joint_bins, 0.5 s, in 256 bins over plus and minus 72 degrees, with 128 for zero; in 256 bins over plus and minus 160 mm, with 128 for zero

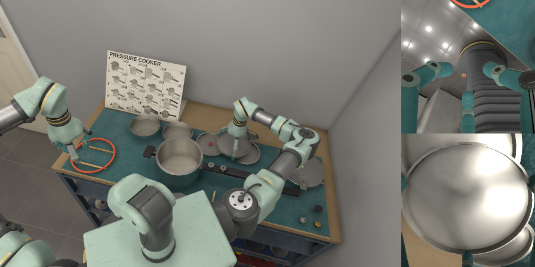R joints 78 72 -89 93 -124 96 82, 450 -485 50, 0 0 -100, 0 100 0, 142, tips 0 -88 143, 75 43 144, -75 42 144. L joints 114 36 -90 106 -109 120 -29, 444 152 302, 0 0 -100, 50 -86 0, 46, tips 0 31 147, 27 -15 147, -27 -15 146. Torso joints 303. Base. Camera -130 14 976, 57 -31 -76, -40 -91 7

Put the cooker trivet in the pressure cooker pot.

130 120 128 122 128 129 122 255 128 128 128 128 128 128 128 128 128 128 128 128 128 128 128 128 82 128 128 128 128 128 128 128 128 128 128 134 139 121
